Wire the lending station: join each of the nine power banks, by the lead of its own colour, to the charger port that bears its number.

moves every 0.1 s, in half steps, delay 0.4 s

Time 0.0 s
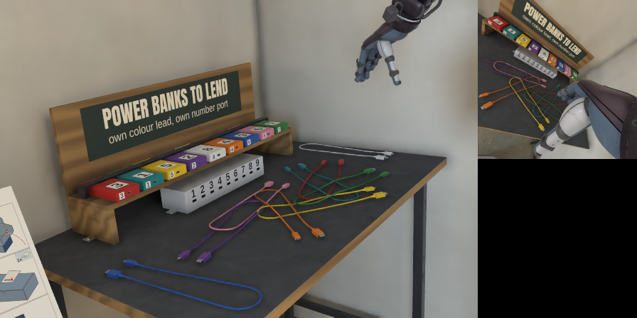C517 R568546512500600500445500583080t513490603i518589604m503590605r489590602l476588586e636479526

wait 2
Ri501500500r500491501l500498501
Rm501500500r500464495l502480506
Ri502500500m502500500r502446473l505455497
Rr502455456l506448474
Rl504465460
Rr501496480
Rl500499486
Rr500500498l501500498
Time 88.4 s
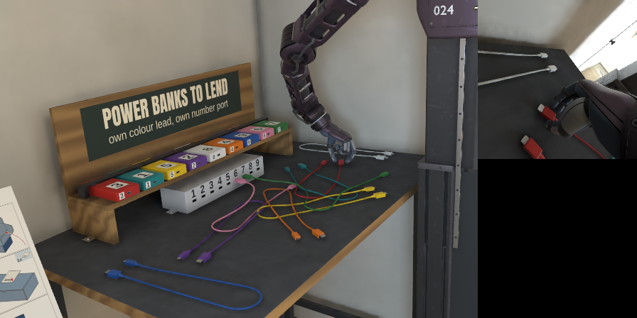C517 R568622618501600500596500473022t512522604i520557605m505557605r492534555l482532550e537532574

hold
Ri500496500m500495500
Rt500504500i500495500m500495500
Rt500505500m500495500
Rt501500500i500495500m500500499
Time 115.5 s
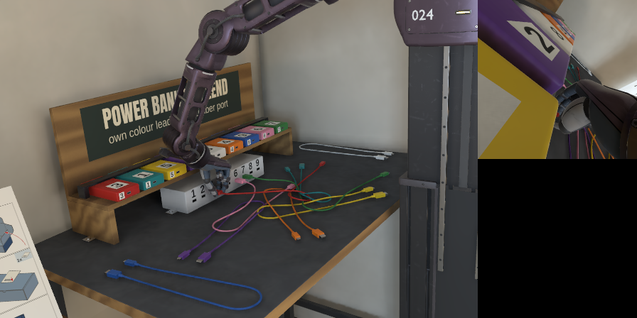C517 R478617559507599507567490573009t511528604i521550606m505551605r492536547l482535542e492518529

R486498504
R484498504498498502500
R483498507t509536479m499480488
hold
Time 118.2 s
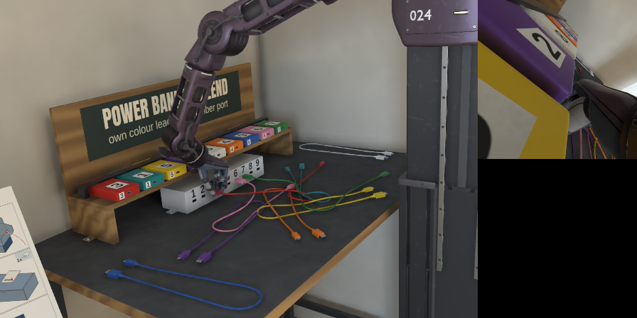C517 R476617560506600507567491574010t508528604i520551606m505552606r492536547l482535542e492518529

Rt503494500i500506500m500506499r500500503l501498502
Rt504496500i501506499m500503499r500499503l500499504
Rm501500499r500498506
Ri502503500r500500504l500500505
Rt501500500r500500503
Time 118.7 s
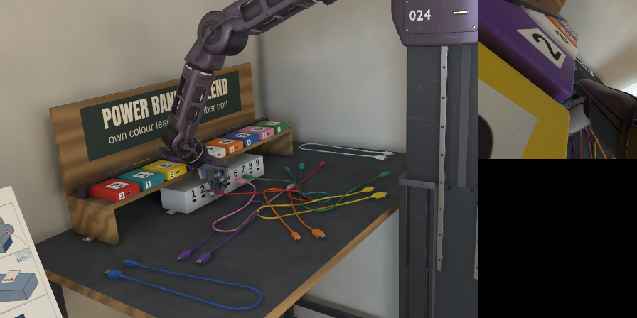C517 R476617561506600507567491574018t508525604i519554606m504556606r492536547l482535542e492518529

Ri501501500r500500502l501499503
R504500497i501500500l500500501
Ri500499500r500500502l500500501
R504496497
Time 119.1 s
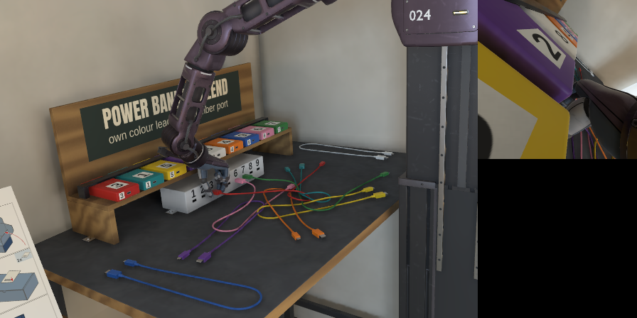C517 R476617561506600507567491574024t512521604i520559605m505557605r492534553l482533548e492518529

R506490497i500498500r500500501
R507484495
R511478490i500498500
R527474478498500502500
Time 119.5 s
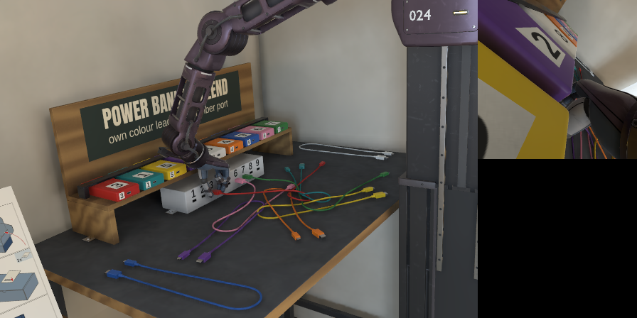C517 R477617561506600507567491574024t512521604i521559605m505557605r492534555l482533550e492518530

R543472467495502505500
R558468457493502505500
R563466452493500505500
R552472460493500505500
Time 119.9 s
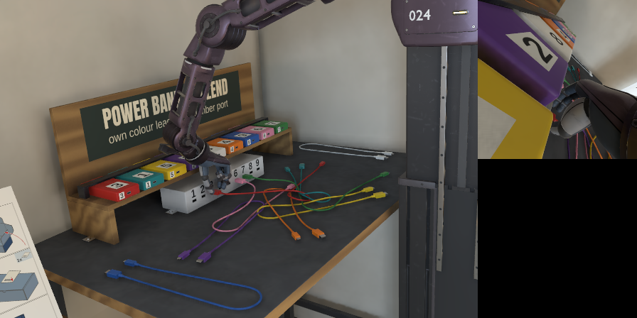C517 R478614559506600507566491574023t512521604i520557605m505557605r492534555l482533550e491511533

R534482472
R518492485498500500500
hold
R502498498
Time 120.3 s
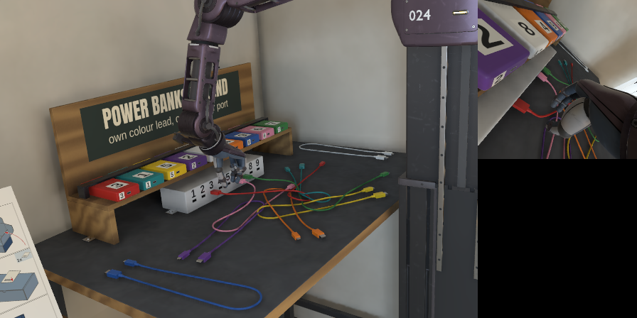C517 R490607550501600502567498574023t512521604i520557605m505557605r492534555l482533550e492500539

hold
B499500500
B491500500
B478501500
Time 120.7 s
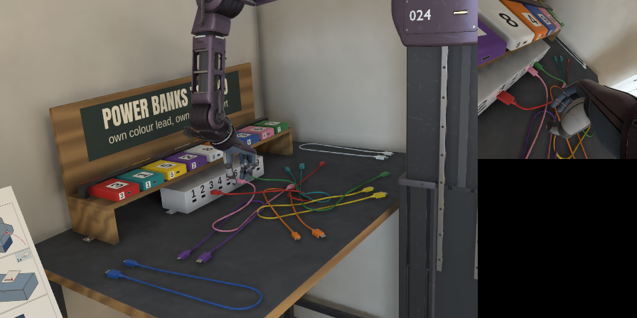C517 R493606548500600500567499574023t512521604i520557605m505557605r492534555l482533550e492498539

B464501501
B454501501
B450501500
B454501500
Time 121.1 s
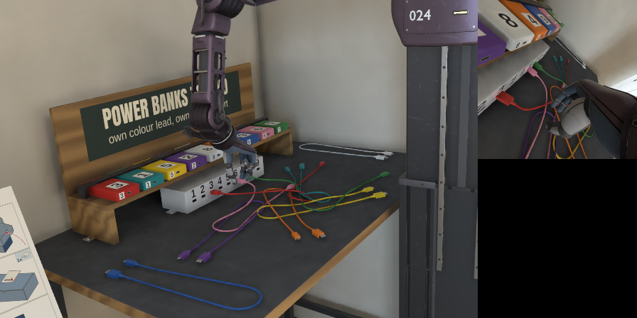C517 R494606549501600501567499574023t512521604i520557605m505557605r492534555l482533550e495498543

B463501500
B476501500
hold
hold
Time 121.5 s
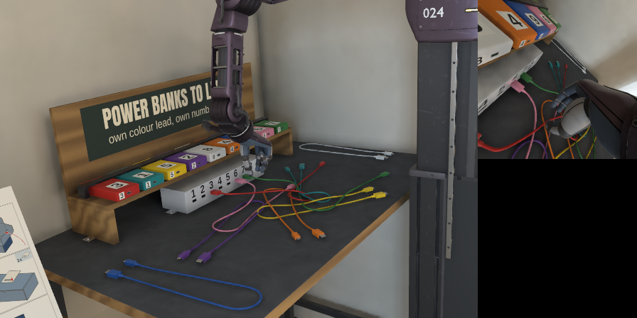C517 R507605566500600500567499574023t512521604i520557605m505557605r492534555l482533550e507498559

hold
hold
hold
hold
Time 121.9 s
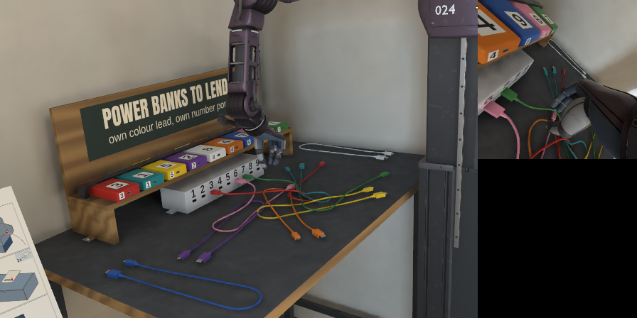C517 R512605573500600500567500574023t512521604i520557605m505557605r492534555l482533550e511499563

hold
hold
hold
hold
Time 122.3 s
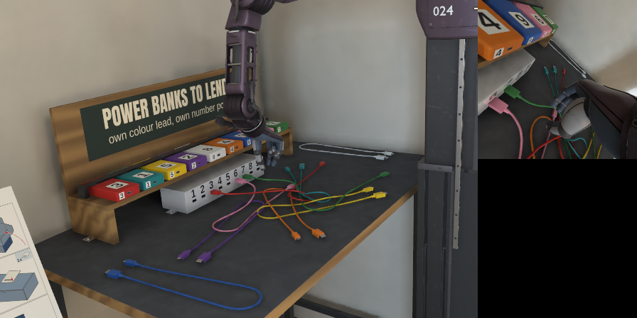C517 R511606572501600500567499574023t512521604i520557605m505557605r492534555l482533550e511498563

R502498498e500500502
Re503502506
Re505502509
Re506504511
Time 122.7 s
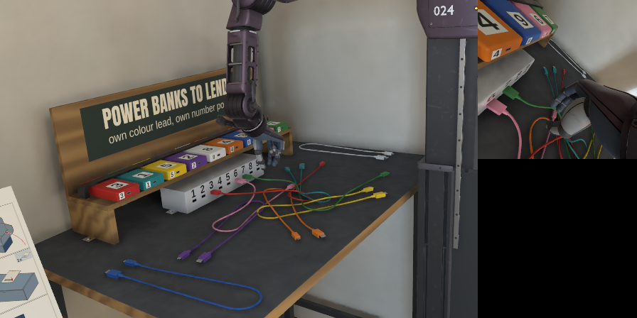C517 R511606572501600500567499574023t512521604i520557605m505557605r492534555l482533550e511498563

R502496498e508504513
Re508504515
R502498500e510506515
Re510508515
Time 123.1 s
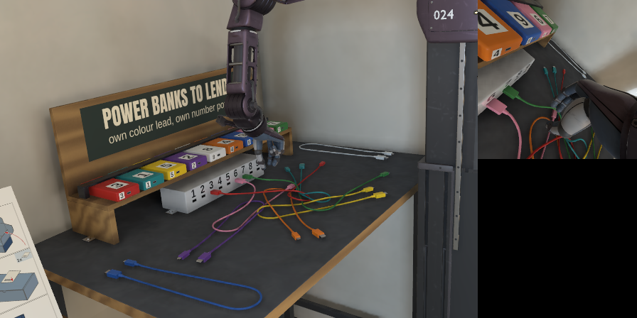C517 R511606572501600500567499574023t512521604i520557605m505557605r492534555l482533550e512499565

Re512508514
Re512508512
Re514510514
Re517512516
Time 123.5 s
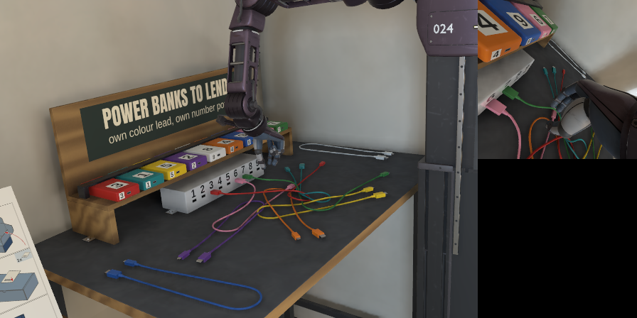C517 R511605572500600501567499574023t512521604i520557605m505557605r492534555l482533550e514500568

Re516512514
Re516514514
R502500498e516512510
Re513512508
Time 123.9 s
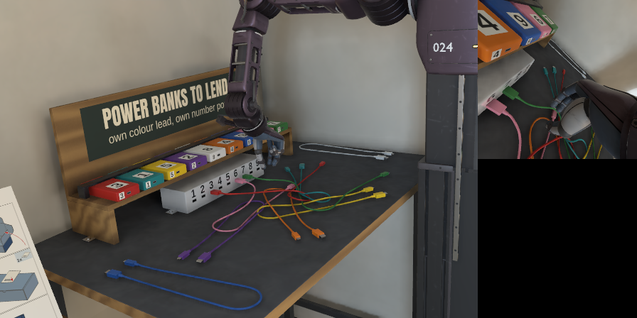C517 R511605572501600501567499574023t512521604i520557605m505557605r492534555l482533550e517502572

hold
R500500498e505508503
R500502498
hold
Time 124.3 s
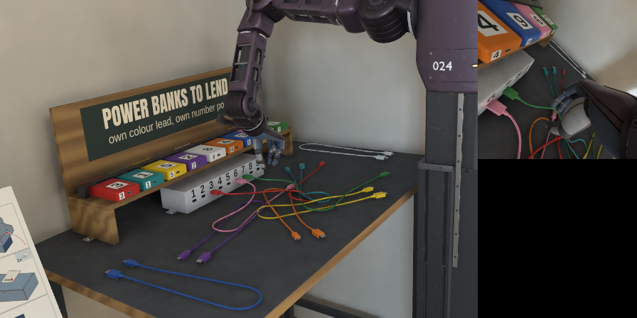C517 R512605572500600500567499574023t512521604i520557605m505557605r492534555l482533550e521504574

hold
R507500505500506500500
R513500516500512500500
R521500529500520500500
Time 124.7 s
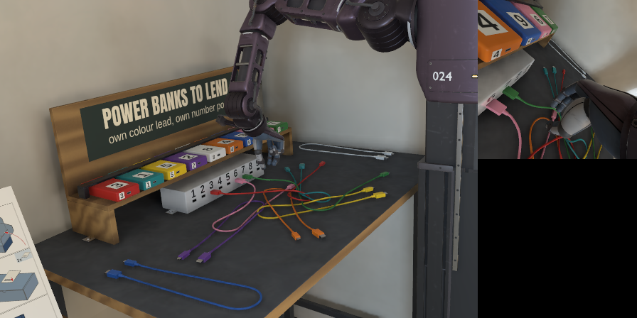C517 R511605572501600500567499574023t512521604i520557605m505557605r492534555l482533550e521505575

R526500538500528500500
R531498546500534500500
R534498549500536500500
R534500549500538500500
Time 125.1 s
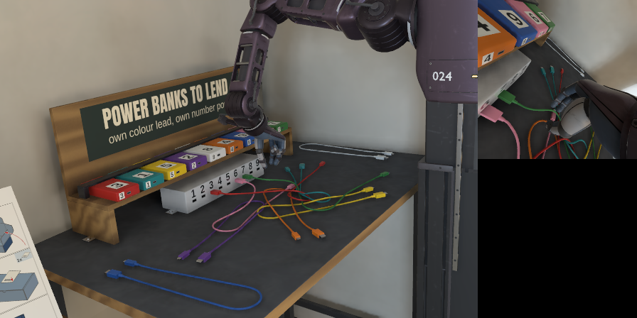C517 R514606576501600500573499569023t512521604i520557605m505557605r492534555l482533550e523504575

R534500549500538500500e519500515
R534500549500536500500e521502517
R534498549500536500500e519504515
R534498547502536500500e517508516
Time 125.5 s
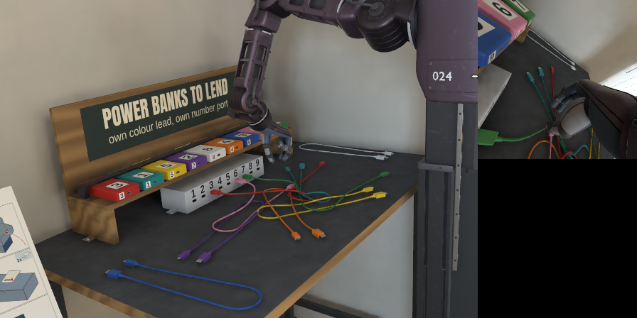C517 R520606586501600500588500547023t512521604i520557605m505557605r492534555l482533550e526501577

R534498547502536500500
R534500549500536500500
R534500549500536500500
R531502546500534500500
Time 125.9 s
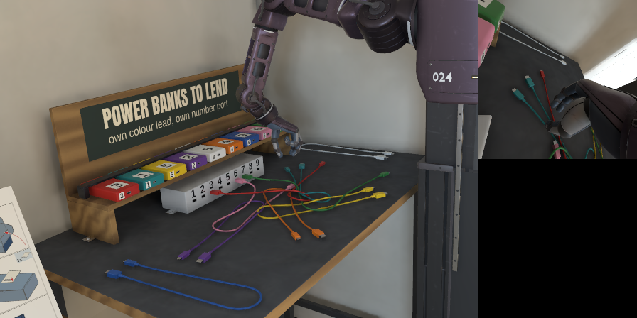C517 R528606597500600500598500522023t512521604i520557605m505557605r492534555l482533550e530501581

R528506540500530500500
R520514525502520500500
R510520511502510500500
R502514502
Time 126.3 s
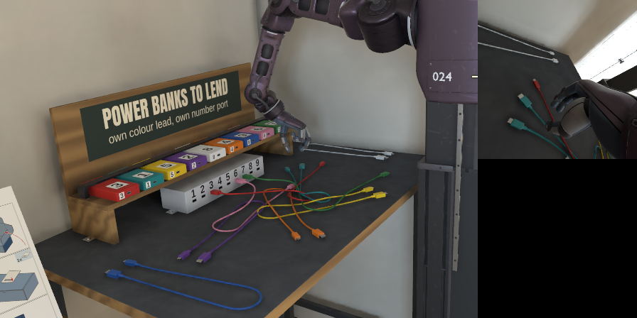C517 R534606608500600500600500495023t512521604i520557605m505557605r492534555l482533550e535504585

hold
hold
hold
hold
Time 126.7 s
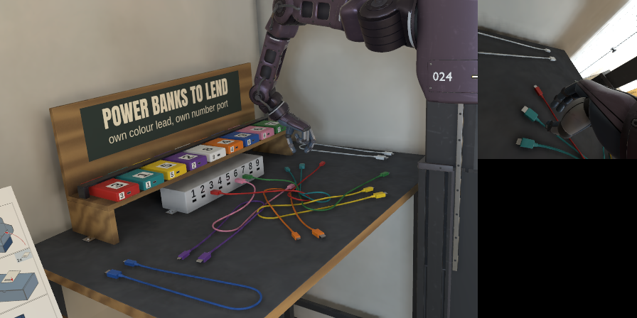C517 R537610612500600500599500485023t512521604i520557605m505557605r492534555l482533550e536509586

hold
R499498496
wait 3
R503510504504502501500e538518522
R505524509511504504500e562534537
R510534515513504506500e571550538
R510538513513502504500e561558529
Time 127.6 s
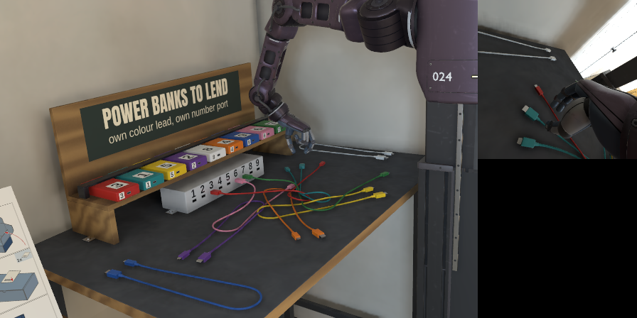C517 R537609612500600500599500486023t512521604i520557605m505557605r492534555l482533550e535509586

R505538505
R500532500e534554509
R500522498502500500500e525544506
R502514498e514528502
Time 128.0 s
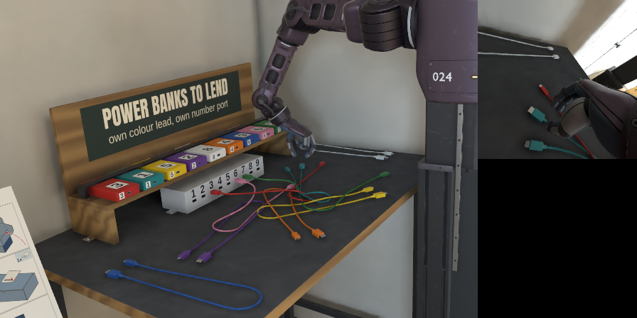C517 R538615615498600507599504484023t512521604i520557605m505557605r492534555l482533550e549518594

R502506498e504512499
Re502506500
hold
hold
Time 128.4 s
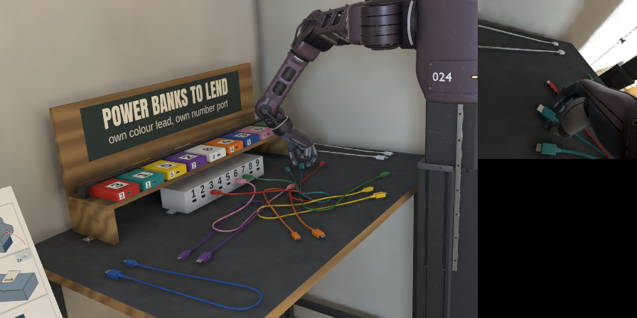C517 R538621616497600509599504483023t512521604i520557605m505557605r492534555l482533550e554527595

Rt501504500i500495500m500496500
hold
Ri500495500m500496500
Rt500503500i499495500m500496500
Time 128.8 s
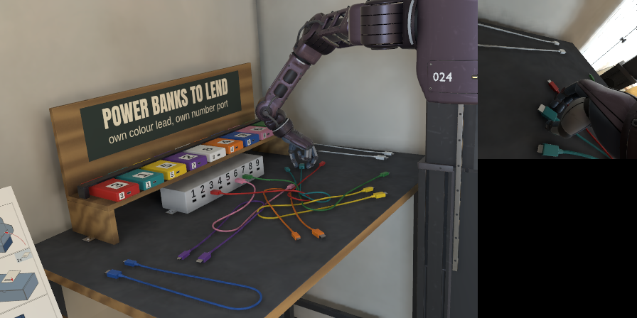C517 R539622616497600509599504483023t512521604i520557605m505557605r492534555l482533550e554527595

Rt500503500i499495500m500496500
Rt500499500i499500500m500496500
Rt500503499i500497499m500499499
Rt501513497i499494498m500496498r500500498l501500499
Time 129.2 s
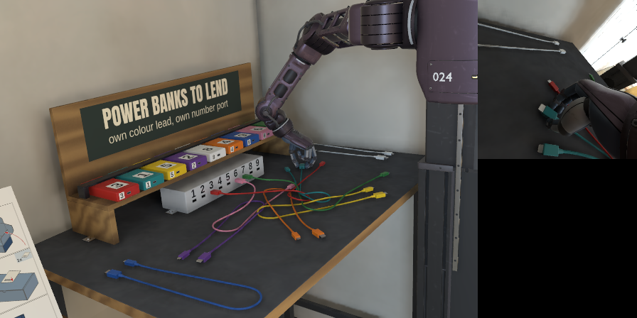C517 R538622616497600509599504483014t513525604i520551606m505552605r492534555l482533550e554527595

Rt502521492i499490496m499493496l501500498
Rt502522492i498489496m499491496r500500497
Rt503522492i498488496m499490496l500500498
Rt503521492r500500498l500500498
Rr500500498
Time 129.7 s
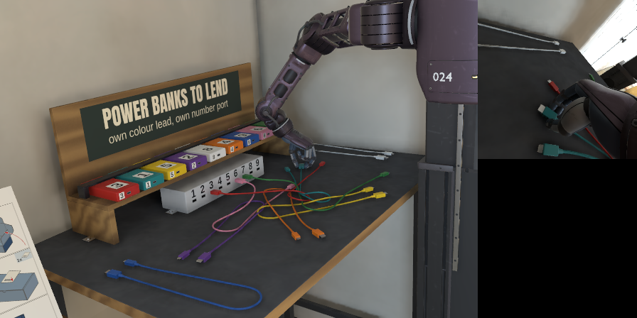C517 R538622616497600509599504483012t513526604i520550605m506551605r492534554l482533549e554527595

Rr500500498l500500498
hold
Rr500500498l500501498
hold
hold
